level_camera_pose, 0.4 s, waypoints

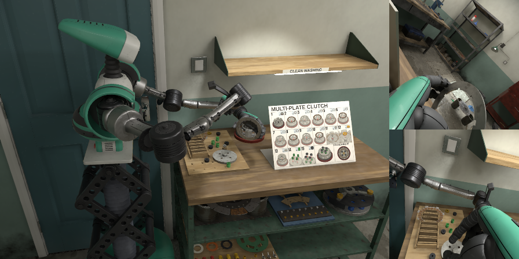R 88 497 1119, -38 89 24, 20 -17 96, 4, tips 15 33 124, 15 61 126, 7 44 74, -10 41 66, -22 39 60. L 241 607 1223, -36 17 -92, -93 -4 35, 96, tips 15 18 119, 21 -114 120, 4 -111 123, -13 -107 121, -28 -105 102. Base. Camera 801, 0 44 90, 100 0 0
R522624530462589524520483596004t500500500i500500500m500500500r500500500l500500500 L560652556464517408407496535096t500500500i500500500m500500500r500500500l500500500 B500500500

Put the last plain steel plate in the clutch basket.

R513639549457589516500482598004 L563671560467560427406472520096t499497501i499505502m500503500r501502501
